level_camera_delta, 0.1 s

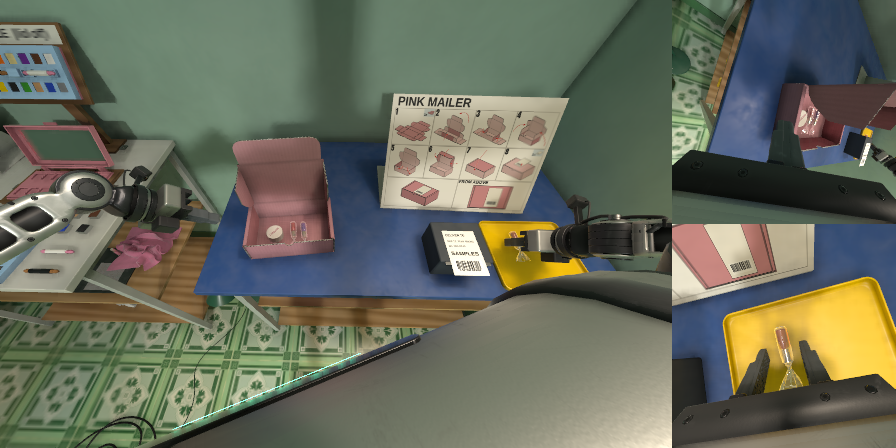R 483 511 298, 2 87 48, 100 0 -5, 42. L -289 424 312, 52 78 34, 82 -57 7, 0. Base. Head -19 55. Camera 1313, 0 82 57, 100 0 0

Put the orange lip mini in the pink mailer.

R500500500500500500460 B500500500 E500500
